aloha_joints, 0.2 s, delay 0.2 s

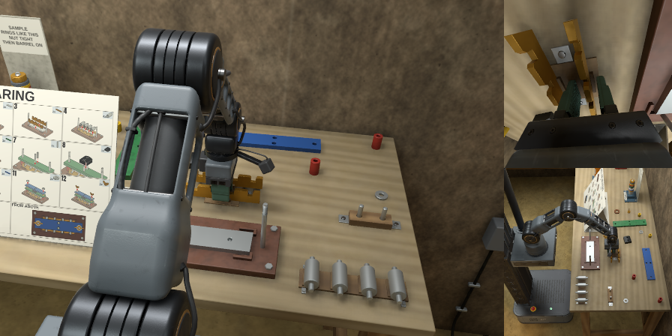R joints 1 46 91 0 44 -90, 569 -5 879, 1 0 -100, -100 1 -1, 30. Torso joints 526. Base. Camera -189 -148 1522, 80 8 -60, 13 -99 3
[0.010, 0.795, 1.580, -0.001, 0.761, -1.574, 0.31, 0.526, 0.000, 0.000, 0.000]

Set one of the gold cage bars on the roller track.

[0.010, 0.795, 1.580, -0.001, 0.761, -1.574, 0.00, 0.526, 0.000, 0.000, 0.000]
